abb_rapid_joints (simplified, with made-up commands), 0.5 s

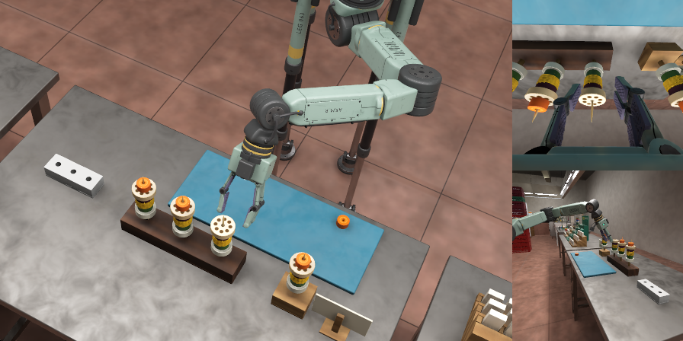R joints -34 106 82 95 96 76 130, 842 -168 175, 49 -12 -86, 25 97 0, 56. Torso joints 618. Base. Camera 1695 -48 1457, -60 -6 -80, -20 98 8
MoveAbsJ [-34.3,105.7,81.9,95.4,96.4,76.4,130.1], v10, fine, tool0;
g_MoveTo 56.3;
Set_torso [617.6];
Set_base [0.0,0.0,0.0];

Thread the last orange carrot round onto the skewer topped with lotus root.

MoveAbsJ [-52.0,103.4,81.8,113.5,99.0,74.2,124.6], v300, fine, tool0;
g_MoveTo 50.2;
Set_base [0.1,0.1,0.0];
